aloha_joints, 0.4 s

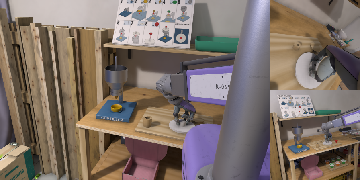R joints -30 72 75 -38 -75 101, 576 177 835, 0 0 -100, 50 -87 0, 23, tips 15 27 122, 24 64 123, 7 66 122, -8 30 71, -17 30 62. Torso joints 711. Camera -269 268 1300, 92 15 -36, 17 -99 3
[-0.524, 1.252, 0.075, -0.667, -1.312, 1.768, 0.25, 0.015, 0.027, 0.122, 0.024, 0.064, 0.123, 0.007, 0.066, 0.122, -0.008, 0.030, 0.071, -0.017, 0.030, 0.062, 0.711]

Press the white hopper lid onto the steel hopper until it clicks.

[-0.551, 1.344, 0.078, -0.654, -1.393, 1.717, 0.09, 0.016, 0.038, 0.118, 0.023, 0.059, 0.122, 0.006, 0.061, 0.121, -0.008, 0.028, 0.065, -0.016, 0.030, 0.058, 0.711]
